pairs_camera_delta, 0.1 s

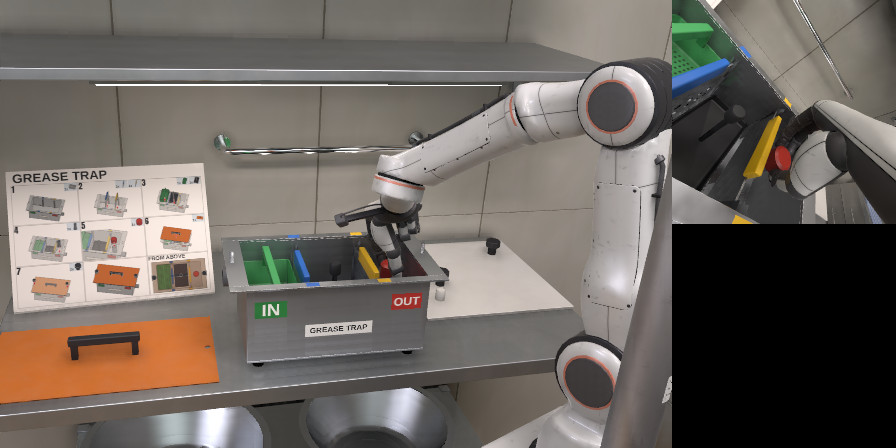R 113 84 1399, 20 84 50, -20 -46 86, 37, tips 21 37 177, 34 96 178, 8 95 177, -14 61 79, -31 59 72. Base. Camera 761, 5 -92 -38

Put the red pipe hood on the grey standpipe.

position x=+0 y=+13 z=+5 rotation rx=+0.1 ry=-0.1 rz=+0.0 grip=-15 thumb thumb_x=+2 thumb_y=+19 thumb_z=-5 index index_x=-1 index_y=-11 index_z=-3 middle middle_x=+0 middle_y=-7 middle_z=-2 ring ring_x=+0 ring_y=+0 ring_z=+0 little little_x=+1 little_y=-1 little_z=+1
